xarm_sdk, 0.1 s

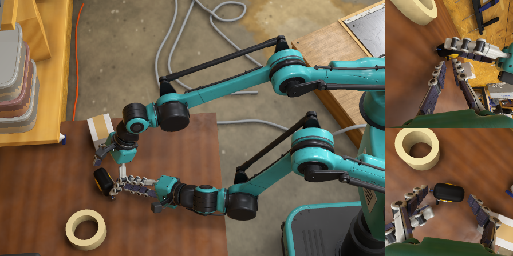R 893 -19 55, 44 23 -87, 45 -89 0, 100. L 824 2 43, 86 -40 -32, 18 -34 92, 18. Camera 632 862 1728, 0 -53 -85, -100 5 -3
right.set_servo_cartesian([893.1, -18.6, 55.3, -179.9, -29.8, 26.9])
right.set_gripper_position(736)
left.set_servo_cartesian([823.6, 1.8, 43.2, 109.2, -12.7, 60.6])
left.set_gripper_position(129)

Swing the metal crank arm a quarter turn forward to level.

right.set_servo_cartesian([870.9, -29.3, 97.5, -179.9, -29.8, 26.9])
left.set_servo_cartesian([781.7, 20.6, 72.5, 109.2, -12.7, 60.5])
